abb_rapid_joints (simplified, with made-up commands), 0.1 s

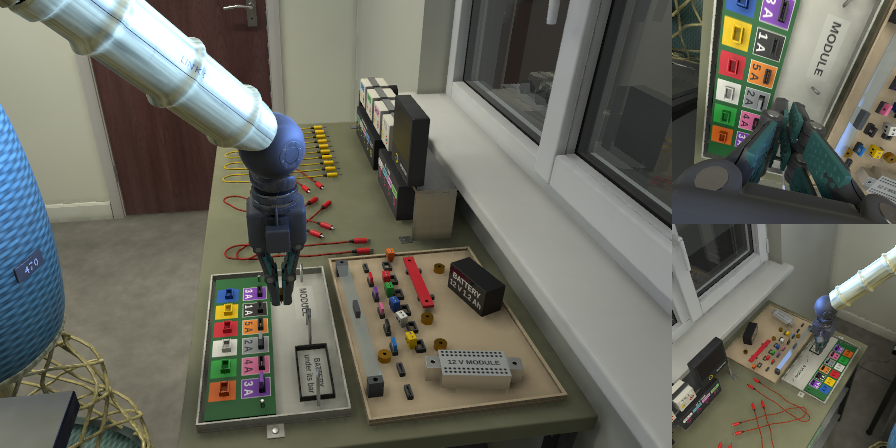R joints 148 6 36 115 -32 -45 -55, 604 29 113, 0 0 -100, 95 31 0, 4. Torso joints 487. Base. Camera 804 -604 620, -15 84 -51, 98 18 0
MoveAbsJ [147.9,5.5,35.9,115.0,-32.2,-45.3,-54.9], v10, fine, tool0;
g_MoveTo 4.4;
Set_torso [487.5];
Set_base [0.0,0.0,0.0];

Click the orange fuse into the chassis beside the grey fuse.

MoveAbsJ [148.2,3.3,36.5,119.0,-32.0,-41.0,-51.9], v300, fine, tool0;
g_MoveTo 0.4;
Set_base [0.1,0.0,0.0];
